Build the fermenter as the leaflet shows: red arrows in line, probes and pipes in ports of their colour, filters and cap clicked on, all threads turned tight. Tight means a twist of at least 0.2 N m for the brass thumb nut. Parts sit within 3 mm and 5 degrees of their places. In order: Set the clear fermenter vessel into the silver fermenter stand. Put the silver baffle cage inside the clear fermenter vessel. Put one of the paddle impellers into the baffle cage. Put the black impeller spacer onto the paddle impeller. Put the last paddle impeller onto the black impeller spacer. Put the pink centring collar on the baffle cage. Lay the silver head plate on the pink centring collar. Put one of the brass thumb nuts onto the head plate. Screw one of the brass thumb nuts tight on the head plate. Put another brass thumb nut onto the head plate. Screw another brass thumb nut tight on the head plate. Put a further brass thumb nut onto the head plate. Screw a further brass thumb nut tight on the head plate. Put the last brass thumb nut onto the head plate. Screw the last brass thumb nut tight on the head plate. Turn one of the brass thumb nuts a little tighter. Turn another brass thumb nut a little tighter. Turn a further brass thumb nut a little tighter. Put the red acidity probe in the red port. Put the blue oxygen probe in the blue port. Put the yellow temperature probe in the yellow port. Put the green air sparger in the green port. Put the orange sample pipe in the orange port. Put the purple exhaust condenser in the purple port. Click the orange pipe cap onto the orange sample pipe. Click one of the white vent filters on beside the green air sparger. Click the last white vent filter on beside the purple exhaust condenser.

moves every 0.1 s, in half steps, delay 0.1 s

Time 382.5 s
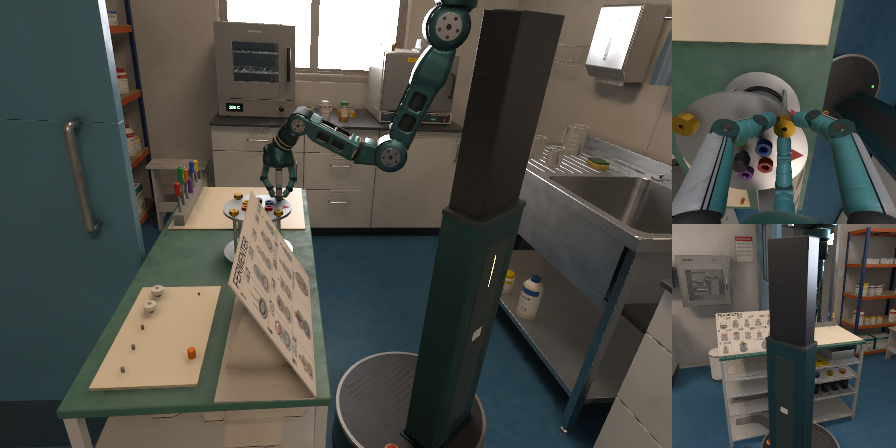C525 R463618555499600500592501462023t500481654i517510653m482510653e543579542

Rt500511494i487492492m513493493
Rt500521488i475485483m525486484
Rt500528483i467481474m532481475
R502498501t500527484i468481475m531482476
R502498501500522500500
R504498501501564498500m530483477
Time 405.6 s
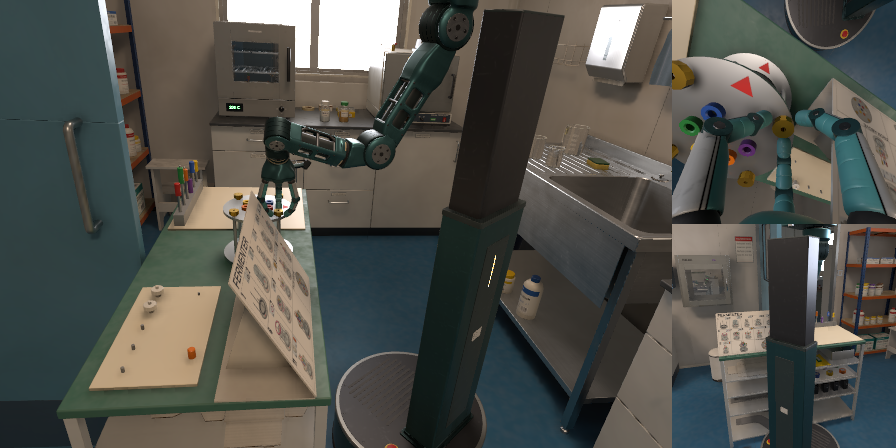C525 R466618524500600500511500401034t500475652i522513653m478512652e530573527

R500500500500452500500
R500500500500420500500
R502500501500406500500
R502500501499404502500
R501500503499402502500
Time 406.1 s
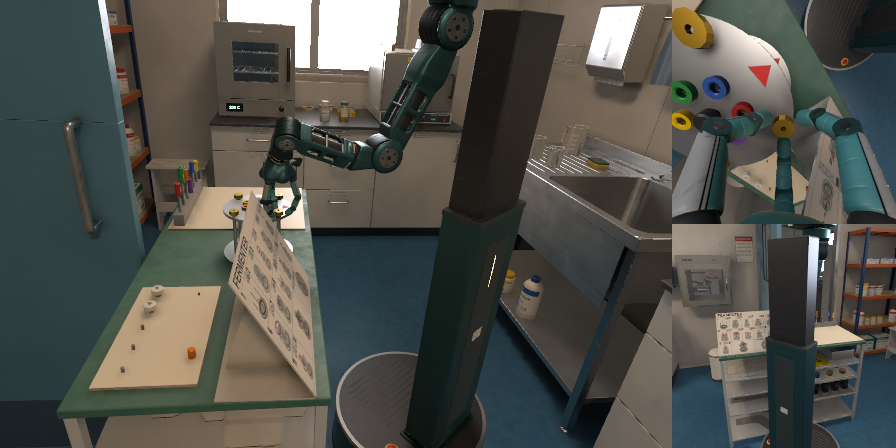C525 R466618524501600500555500416034t500475652i522513653m478513652e537576529

R499500502499402502500
R499500502499404502500
R500500500499418502500
R500498500499454502500
R500498500500484500500
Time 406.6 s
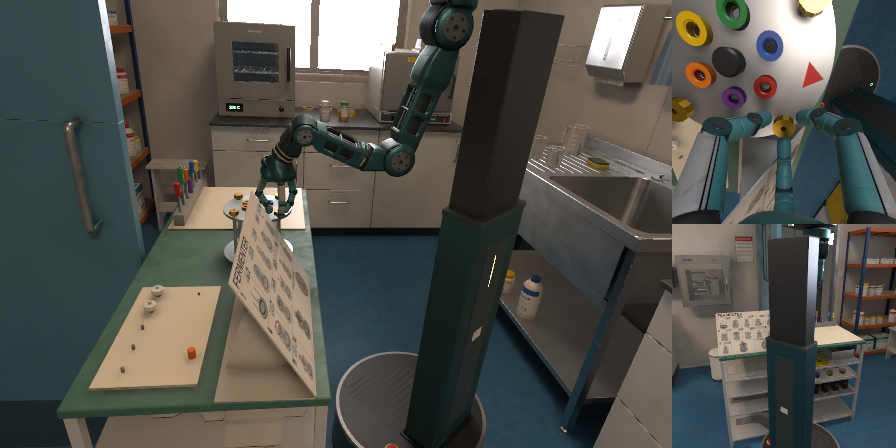C525 R466618524500600500599500483034t500475652i522513653m478513652e546579534

hold
hold
Rt500504500i496498500m503498500
Ri495497500
Rt500504500m504498500
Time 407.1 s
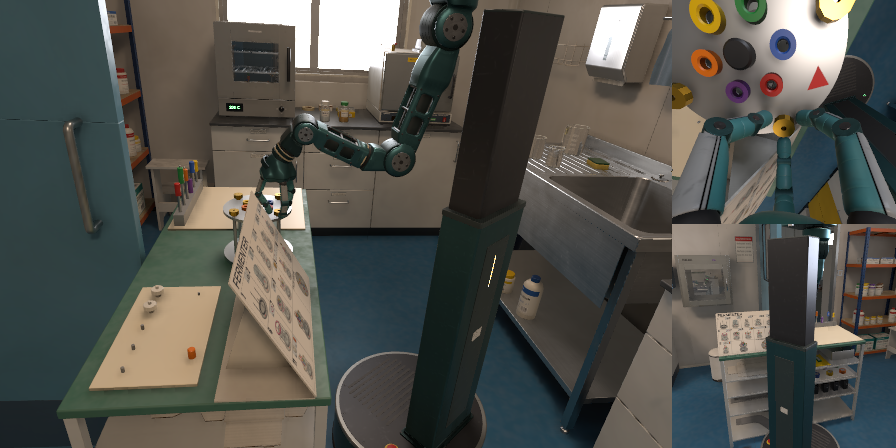C525 R466618524500600500600500490031t500477652i521512653m479512652e546579535

Rt500504500i495497499m504498500
Rt500504500i495497499m504498500
Rt500499500i499500500m504498500
Rt500503499i496498498m503498499
Rt500514493i483490490m515491491
Rt500521489i474485483m523487484
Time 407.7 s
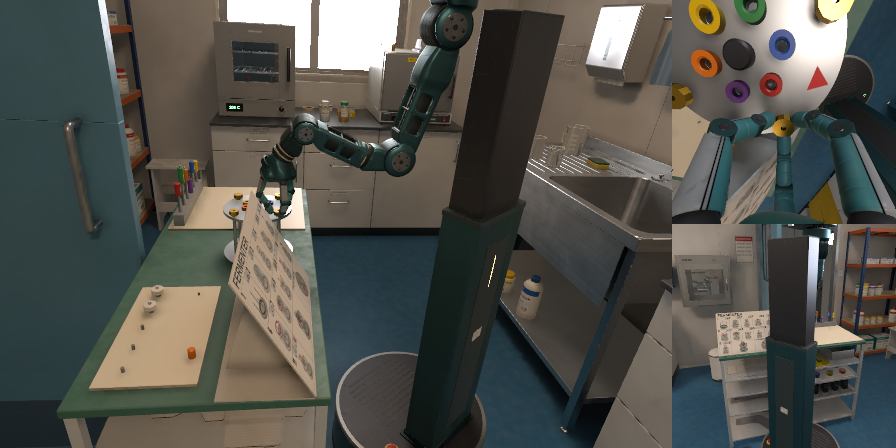C525 R466618524500600500600500490023t500480652i517510653m484509653e546579535

Rt500520490i476486484
R500500500500510500500m522487486
R500498500500532500500t500518491i477486485
R500498500500552500500
R500500500500560500500t500521489i474485482m525486483
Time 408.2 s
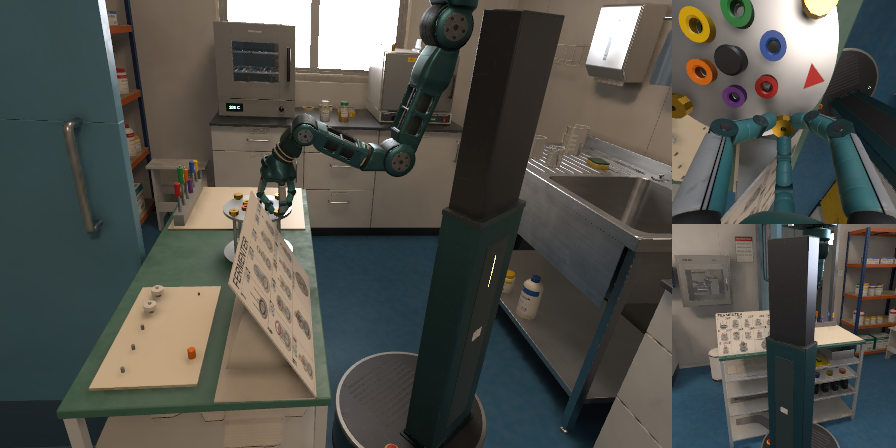C525 R466618524500600500596500471020t500481652i516509652m485509651e545579534

R500498500500552500500t500524487i471483479m527484480
R500498500502532501500t500526485i469482476m530483477
Ri469482477
Ri470482477m529483478
Ri470482477
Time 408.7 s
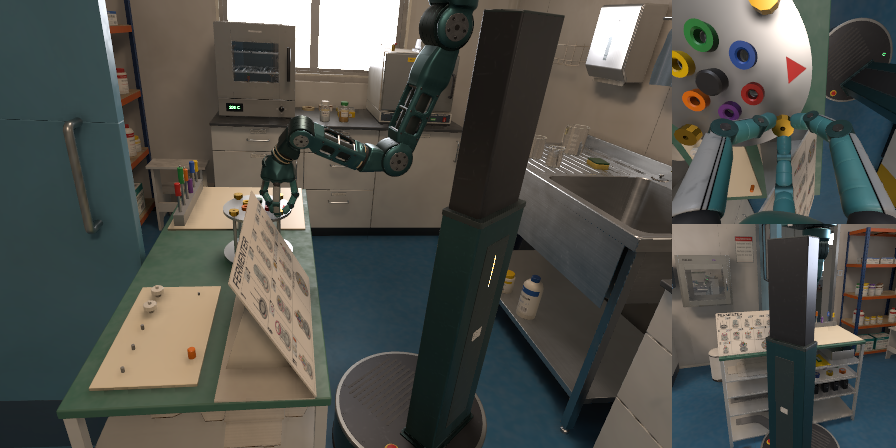C525 R466618524500600500586501449019t500481652i515509651m485508651e543578532

R499498502500516500500
R499500502498556499500
R499498502500576500500
R499498502500554500500
hold
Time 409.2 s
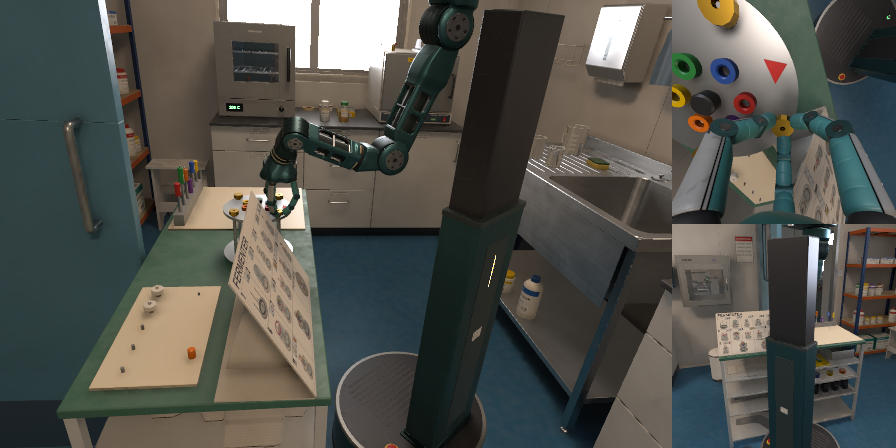C525 R466618524499600500564501423018t500481652i514508651m485508651e540577530

hold
R499498502501544498500i471482478m529482478
R499498502501578498500
R499498504500566500500
Ri472482478m528482478
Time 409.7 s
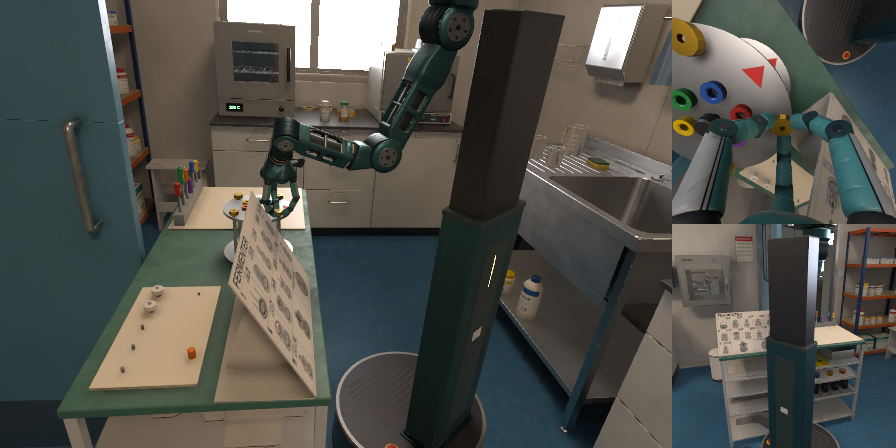C525 R466618524500600500534500406018t500480652i514508651m486508651e534575528

R501498504500508500500i472482478m528482478
Ri471482478m528482478
R501500503500500500500i472482478m528482478
Ri472481478m528482478
Ri472481478m527482478
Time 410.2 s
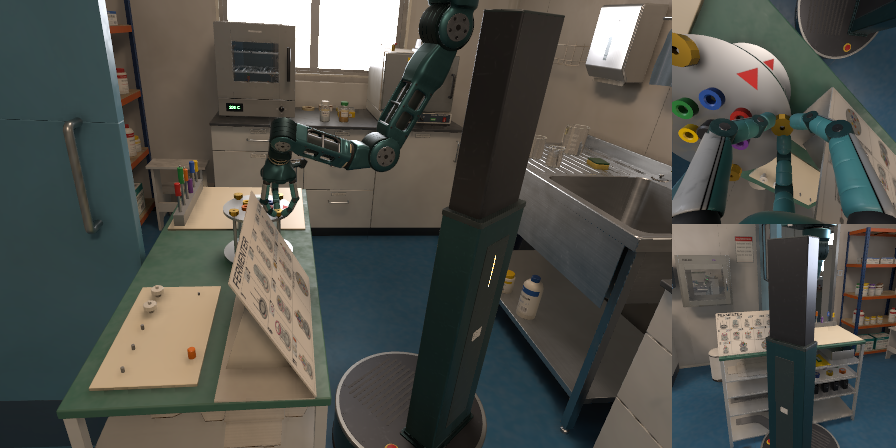C525 R466618523499600500530501405018t500480652i514508651m486508651e533574527

Rt500528484i472481479m527482479
R500500500500500500500i472481479m527482479
Ri472481479m527482479
Ri472481479m527482479
Ri473481479m527482479
Rt500527485i474482480m525482480
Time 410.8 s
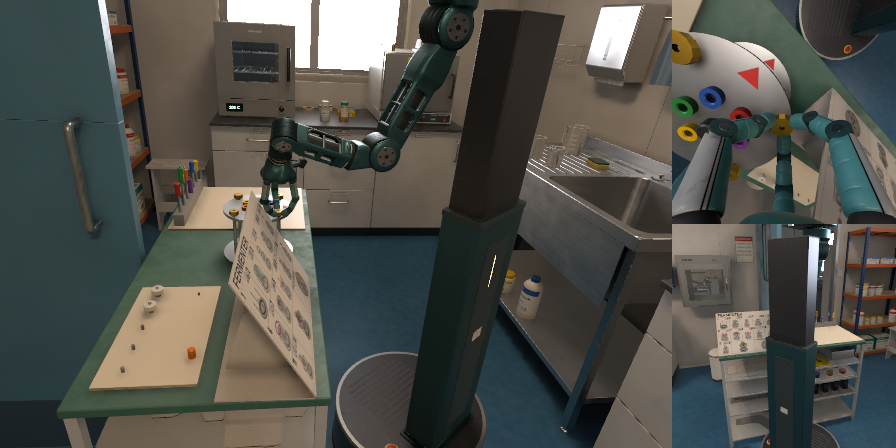C525 R466618523499600501532501405018t500480652i514508651m486508651e533574527

Rt500514494i486490492m513491492
Rt500499500i499500500m500500501
Ri501500500m499500500
R499500502t500499500i501501500m499501500
Rt500499499i501501499m499501499
Rt500497499i502501499m498501499
Ri502501499m498501499
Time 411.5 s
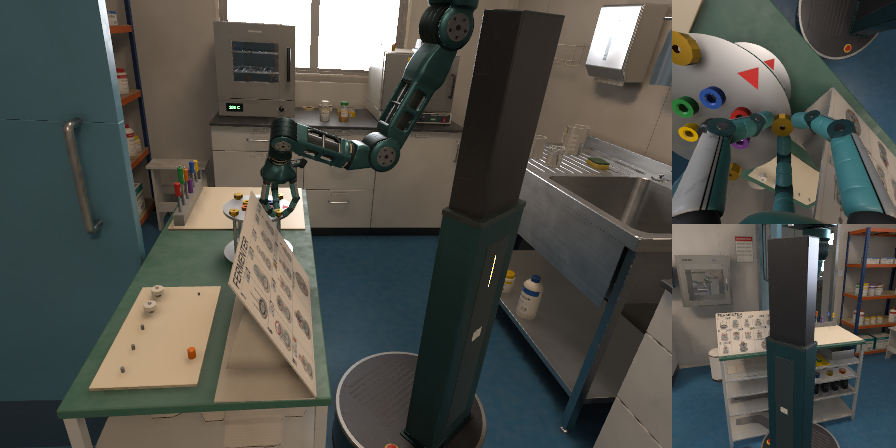C525 R466618524499600501531501405025t500477652i517510652m483510651e533574527

Rt500499500i502501500
R501500503498484499500i503502501m497501501
R501500504499450497500m497502501
R501500504501422498500i503502501m497502501
R501498503500410500500m498501501
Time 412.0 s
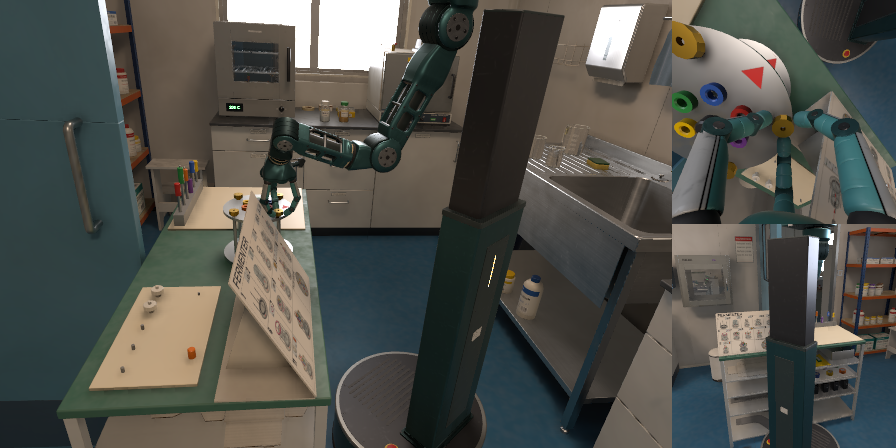C525 R466618524500600500544500410030t500475652i520511652m481511651e535575528

R502498501499410502500t500499501
R502500501499410502500
R500500500499432502500m499500500
R500500500499466502500
hold
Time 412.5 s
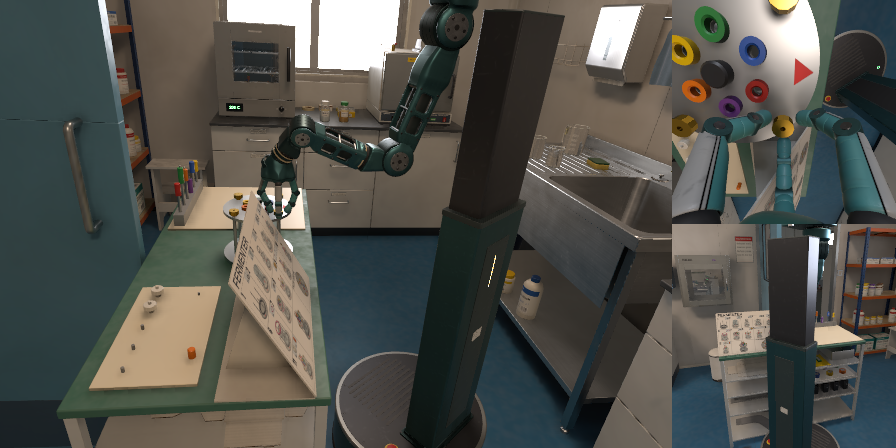C525 R466618524500600500593500464034t500474653i522512652m479512652e544579533

hold
Rt500501499
Rt500506499i496498500m504498500
Rt500505500
Rt500504500m504498500
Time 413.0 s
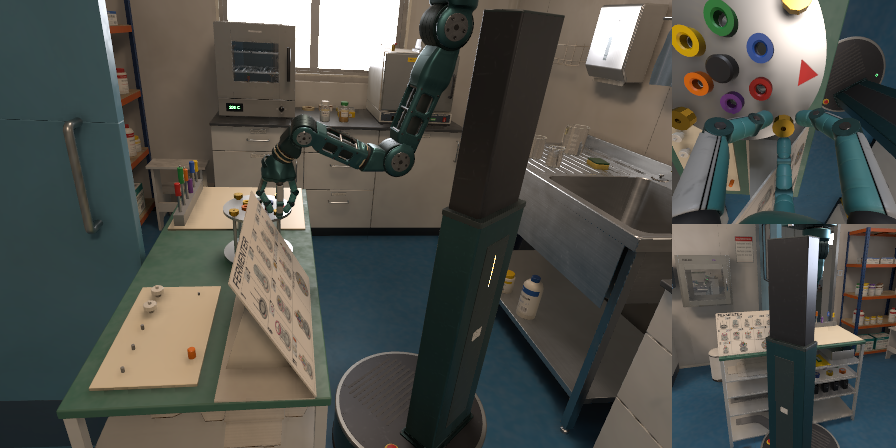C525 R466618524499600500594500467028t500479652i519511652m480511652e545579533

Rt500504500i496498500m504498500
Rt500499500i496498500m504498500
R500500500t500499500i496498500m504498500
Rt500507497i493496496m507496496
Rt500518492i481489488m520489488
Rt500526486i470483478m530483478
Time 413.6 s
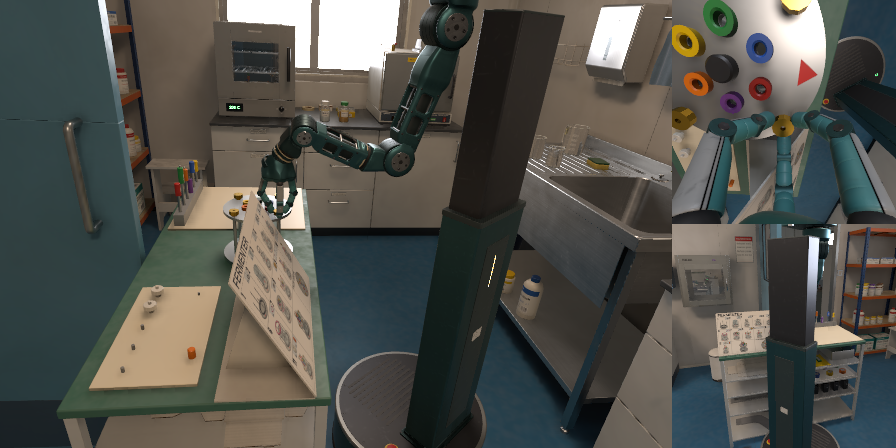C525 R466618524500600500594500467022t500479652i516509653m483510653e545579533

Rt500527485i469482477m531482476
R500498500500526500500
R500498500500566500500i470483477
R497498501500570500500
R499498502500540500500t500527484i471483478m530483477
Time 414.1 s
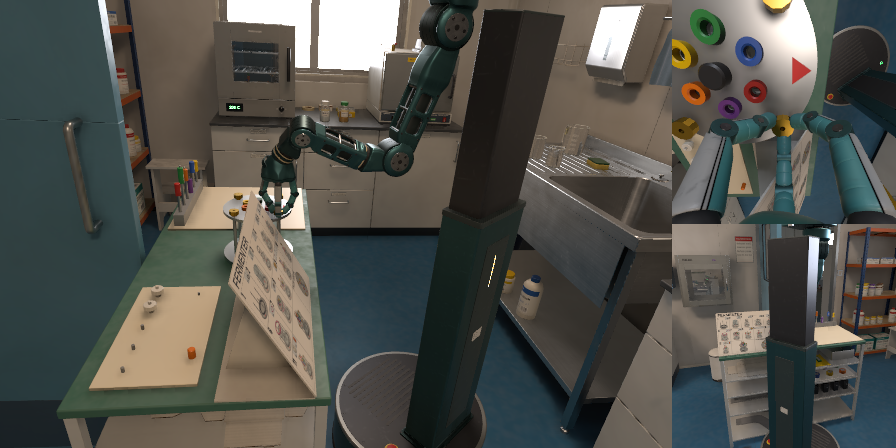C525 R466618524499600500582501443019t500481652i515509651m485509651e542578531

R504498501501514498500
R506498502t500524486i468482477m529484479
hold
R506500502500528500500
R506500502500570500500
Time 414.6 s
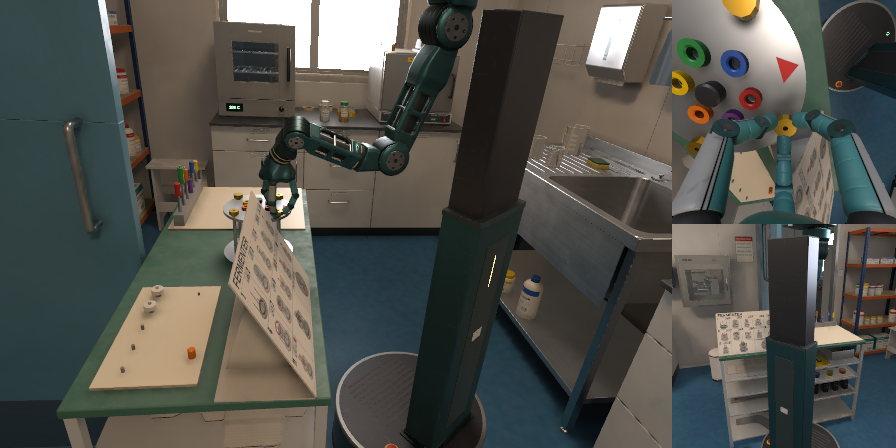C525 R466618524500600500576500435019t500483651i517510652m486508651e540577531

R506500502500574500500m529485479
R504498499500544500500i467482475m531484478
Rt500523486i470483477m533483477
Ri471484477m534483476
Ri471485478m534483476
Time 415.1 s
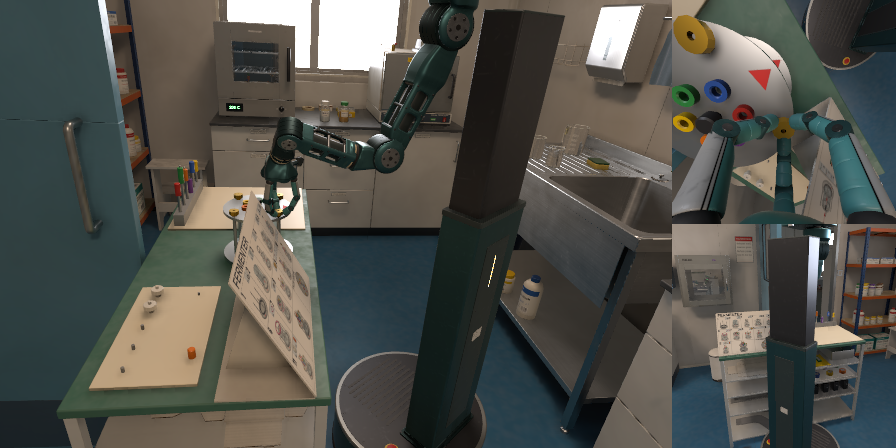C525 R467618525499600500547500412019t500484651i514508651m482510652e536576529

R497500497500520500500i470485478m534483476
R497500497500548500500i470485478m534483476
R497500497501552498500i470485478m534483476
R497500497501532498500i470486478m534483476
R497500501t500526485i470486478m533484476
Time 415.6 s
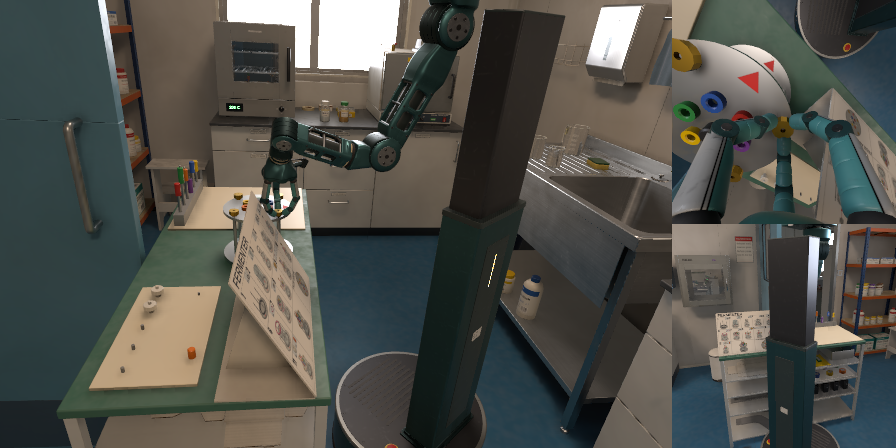C525 R466618524500600500524500403019t500481652i514508651m484509651e532574527

Ri471487479m532484477
Rt500526485i472487480m530485479
Rt500513494i486493492m516492492
Rt500499500i499500500m501500500
Ri501500500m499500500
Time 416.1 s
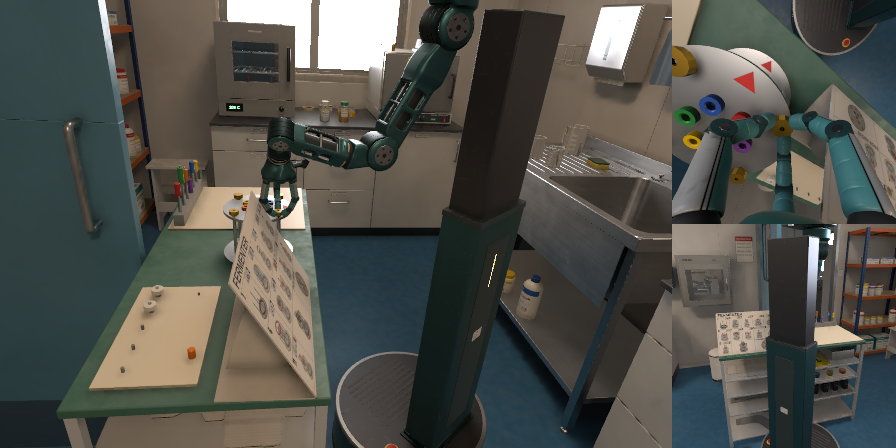C525 R466618524500600501522501402019t500480652i514508651m485509652e532573527

Rt500499500i501501500m499501500
Rt500499499i501501499m499501499
Rt500498500
Rt500499500
hold
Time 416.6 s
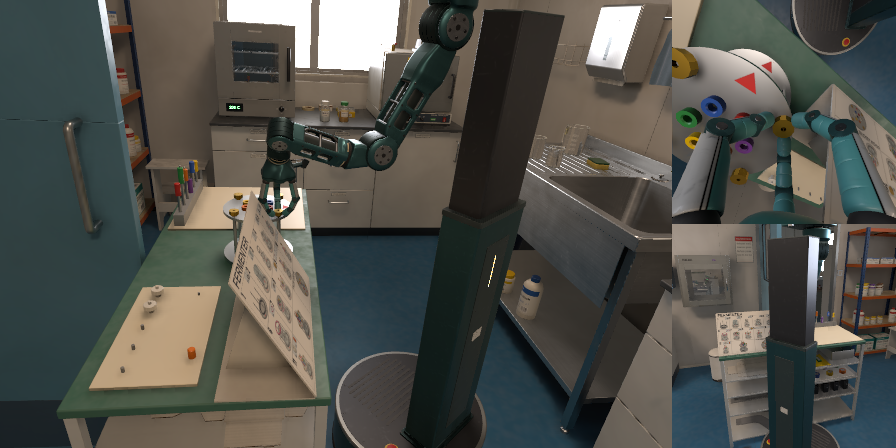C525 R466618524500600500521500402026t500477652i517510651m481511652e531573527

Rt500501500
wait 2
R500478500t500499500
R497458503500496500500i501500500
R481452510500486500500
R470464519500474500500t500499500i503502501m498501500
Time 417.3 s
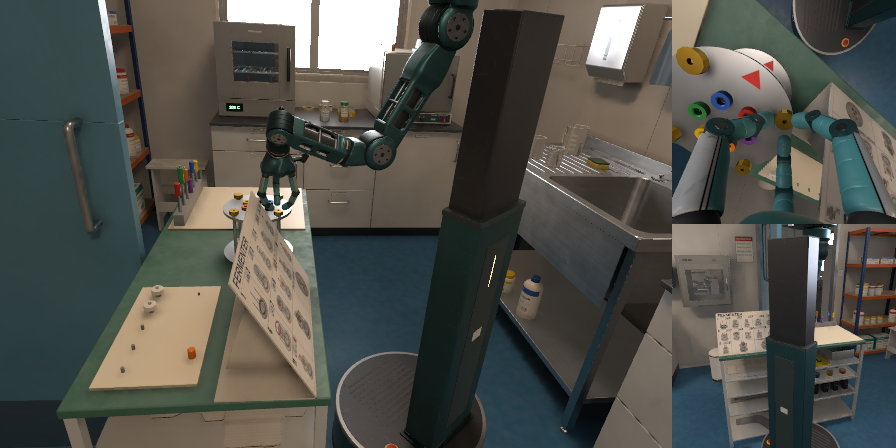C525 R466613525500600500523500403026t500477652i517510651m482511651e531573527

R459478526500464500500t500499500i503502501
R456488529500462500500i503502501m497501501
R452492532500460500500t500499501
R454494532499460502500
R454496534499460502500
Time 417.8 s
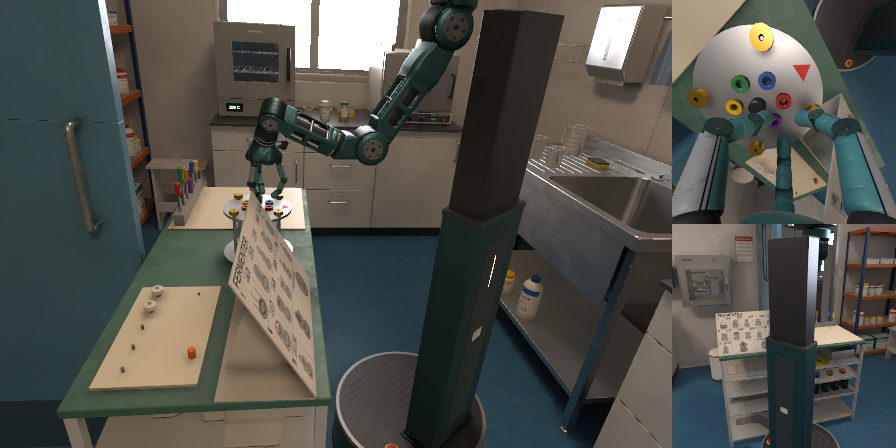C525 R453608532500600500555500417032t500476653i521512652m479512652e525570530

R456498535499462502500
R455498537500462500500
R457498538500460500500
R456498539499460502500
R455500541499460502500
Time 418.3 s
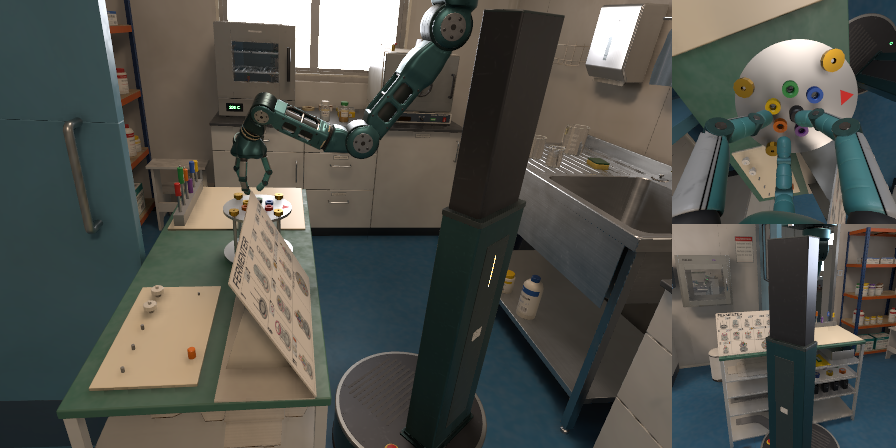C525 R442608542501600500581499441032t500475653i521512652m479512652e520567536

R457502542499462502500
R460508541499464502500
R469514533499472502500
R479520524499480502500
R489516513499488502500
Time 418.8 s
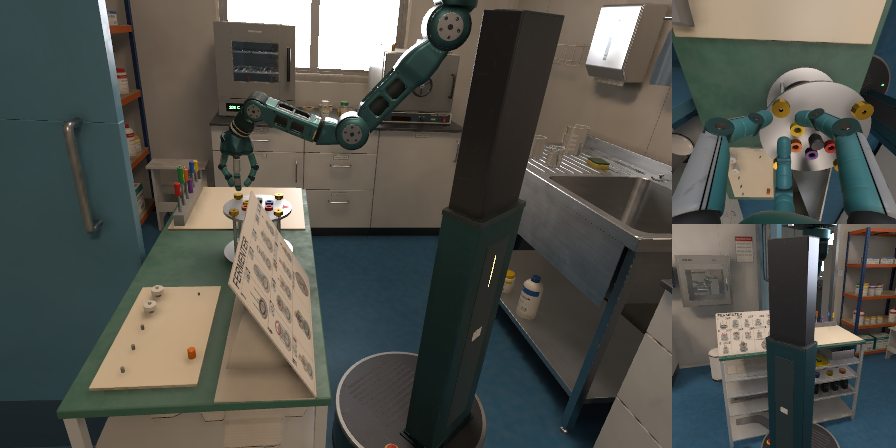C525 R433610551500600500594500465032t500475653i521512652m479512652e514564542

hold
hold
hold
R503514499
R504528501
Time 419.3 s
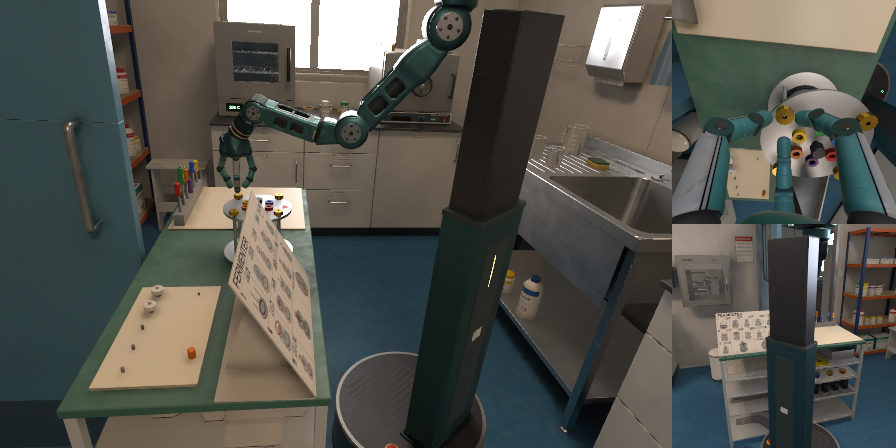C525 R432612551500600500594500467032t500475653i521512652m479512652e515564542

R504536501
R502530501
R501520498
hold
hold
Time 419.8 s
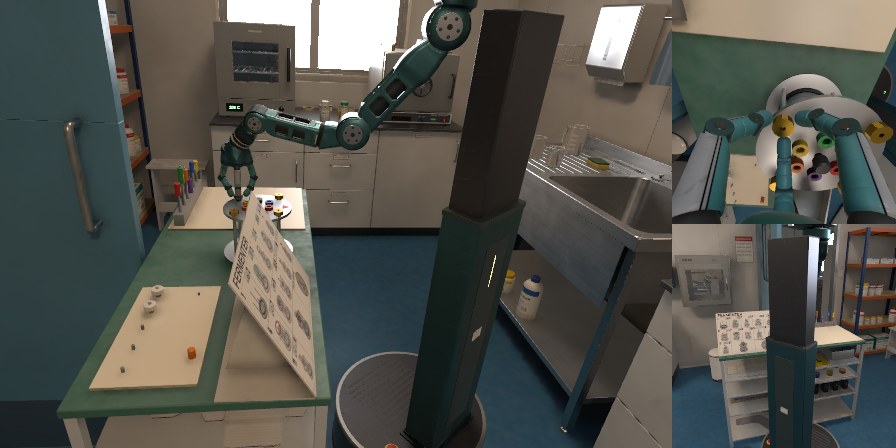C525 R433618551500600500594500467032t500475653i521512652m479512652e516564542

hold
Rt500506499i497498500m504498500
hold
Rt500505500i497498500m504498500
Rt500499500i497498500m504498500
R502500501t500499500i496498500m504498500
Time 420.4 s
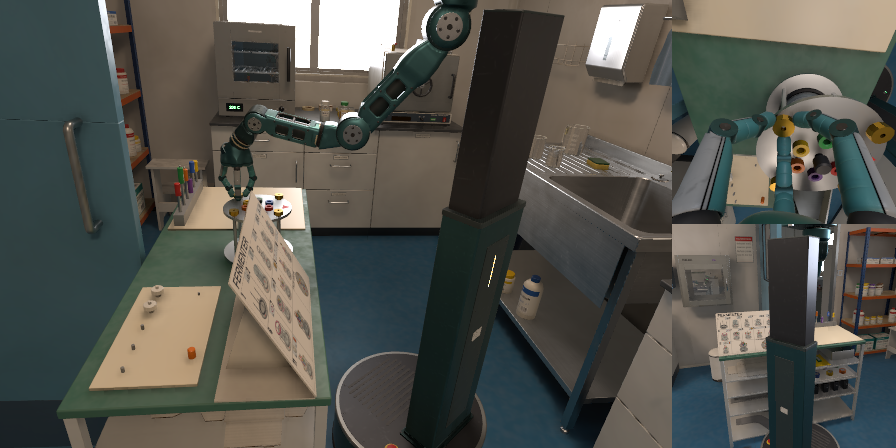C525 R433618551500600500594500467024t500479653i518510652m483510652e516564542

Ri501500500m504498500
Rt500507498i494497497m507496497
Rt500518492i482489489m519489488
Rt500521490i476486485m523487484
Rt500520490i478487486
R499498502500524500500t500520490m522487485
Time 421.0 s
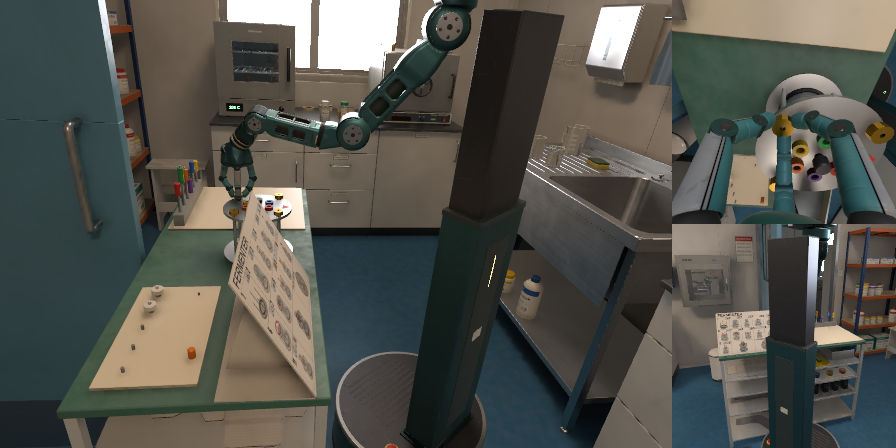C525 R433618551500600500594500467019t500480652i515509651m486508652e516565542

R500498500501568498500t500521489i478487486
R500500500501602498500m523487484
R500500500503614499500t500523488i476486484m525485482
R501498503502610501500t500525486i473484481m528484479
R501498503502598501500t500527484i471483478m530482476
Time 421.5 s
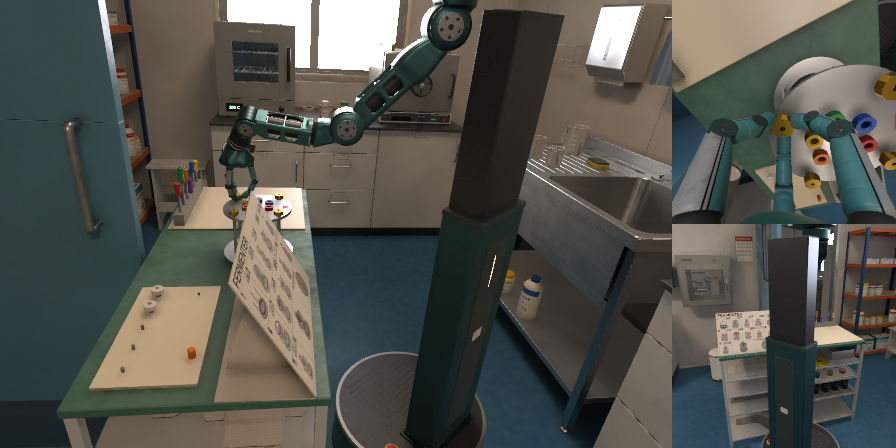C525 R433618551500600500560500420019t500480652i515509651m486508652e509559538

R501498503500588500500
R501498503501560498500
hold
hold
R503498503498500499500
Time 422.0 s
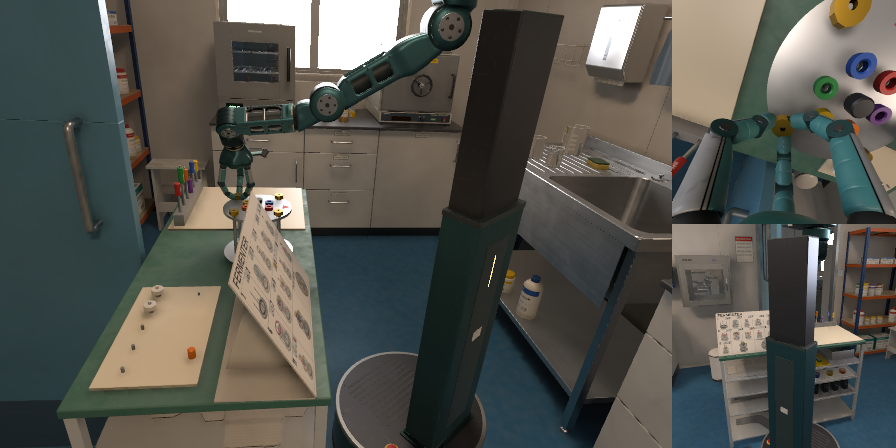C525 R432618551500600501501501400018t500481652i515509651m486508651e497545536

hold
R502498501500500500500
hold
hold
hold
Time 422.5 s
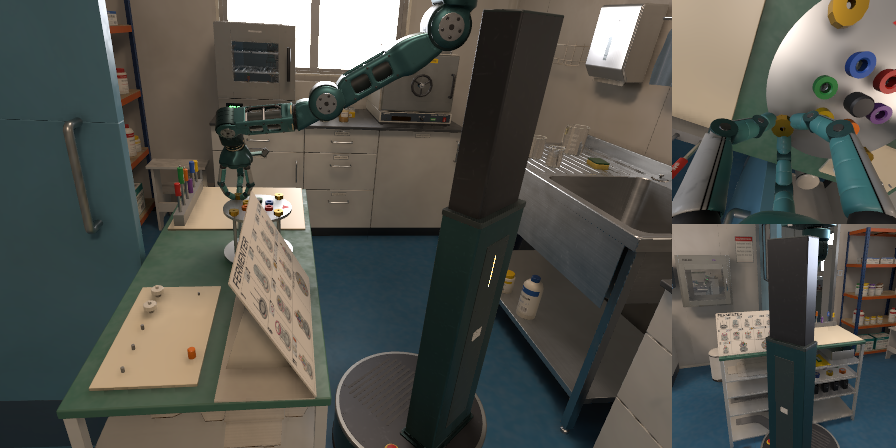C525 R432618551500600501501501400019t500481652i515509651m486508652e497544536

Rt500526485i473484480m529483478
Rt500513494i486492492m515491491
Rt500499500i499500500m501500500
Ri501500500m499500500
Rt500499500i501501500m499501500
Rt500499499i501501499m499500499
Rt500497499i502501499m499501499
Rt500497500i503502500m498501499
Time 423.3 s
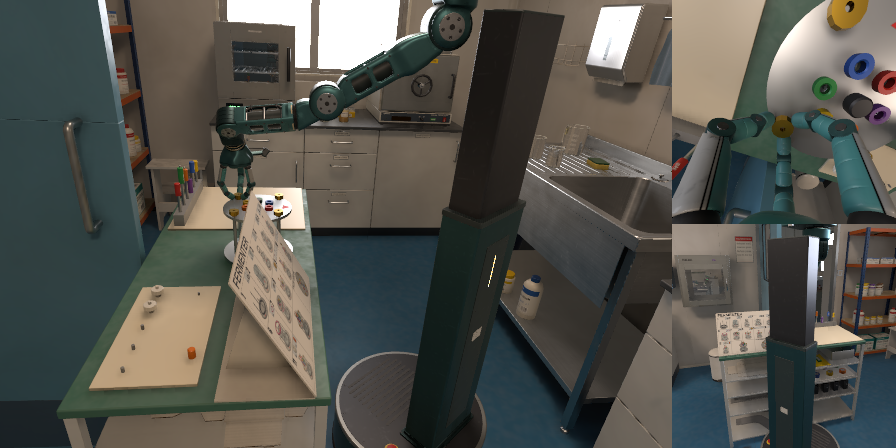C525 R433618551500600501501501400025t500478652i517510651m482510652e497544536

Rt500499500i502501500
R500500500498480499500
R500500500498450499500t500500501i501501500m498501500
R504500501499428502500t500499501i502501501m498501501
R504500501499410502500i502501501m498501501
